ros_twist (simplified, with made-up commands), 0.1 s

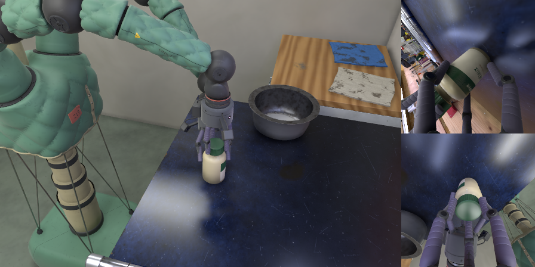R 701 -128 1030, 0 0 -100, -47 -88 0, 48. L 693 -112 956, 26 -72 -64, -22 60 -77, 79. Camera 848 -783 1628, -22 74 -64, 96 28 0

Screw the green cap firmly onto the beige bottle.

right_twist: {linear: {x: 0.000, y: 0.000, z: -0.040}, angular: {x: 0.00, y: 0.00, z: 0.00}}
right_gripper: {position: 0.039}
left_twist: {linear: {x: 0.000, y: 0.000, z: 0.000}, angular: {x: 0.00, y: 0.00, z: 0.00}}
left_gripper: {position: 0.072}
